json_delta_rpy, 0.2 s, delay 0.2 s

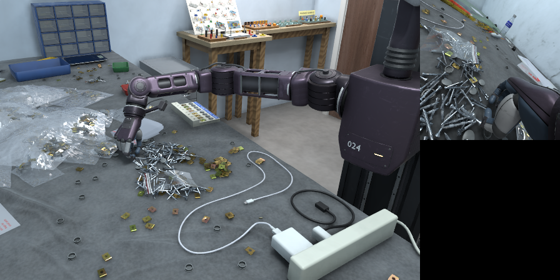R 481 -504 7, -4 8 -100, 89 46 0, 4, tips 14 27 90, 15 51 91, 5 36 62, -8 34 55, -18 33 50. Base. Camera 899 302 512, -59 -67 -45, -75 66 1

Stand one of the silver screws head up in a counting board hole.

{"arm": {"position": {"x": -0.1, "y": -0.7, "z": -2.2}, "grip": 0.04}}
